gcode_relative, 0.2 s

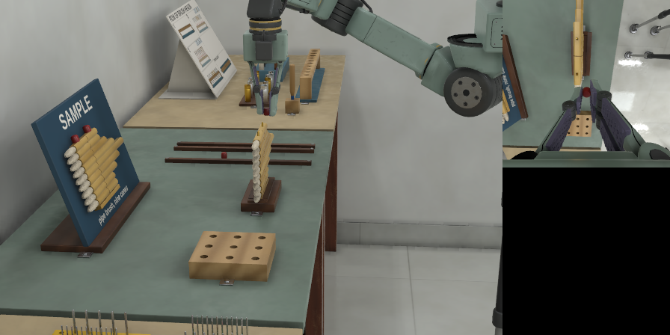R 657 201 1043, 0 0 -100, -100 -4 0, 13. Base. Camera 453 1819 1460, 14 -94 -32, -99 -14 -2

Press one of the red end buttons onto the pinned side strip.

G91 G1 X14.0 Y-10.5 Z-2.6 A0.3 B0.3 C-1.1 S0.3
